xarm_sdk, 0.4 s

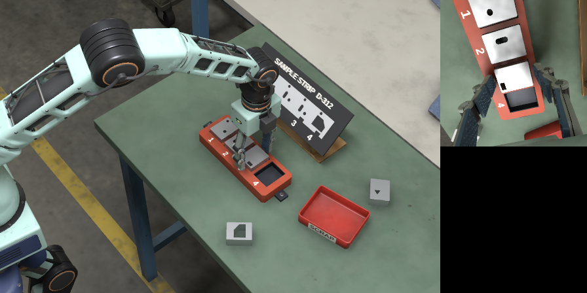R 605 -98 54, 0 -1 -100, 99 13 -1, 68. Camera 20 -922 1411, 31 52 -80, 85 -52 -1
arm.set_servo_cartesian([605.1, -98.2, 53.6, -179.7, 0.5, 97.7])
arm.set_gripper_position(422)

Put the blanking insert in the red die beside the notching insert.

arm.set_servo_cartesian([572.3, -133.7, 99.0, -179.7, 0.3, 88.4])
arm.set_gripper_position(523)
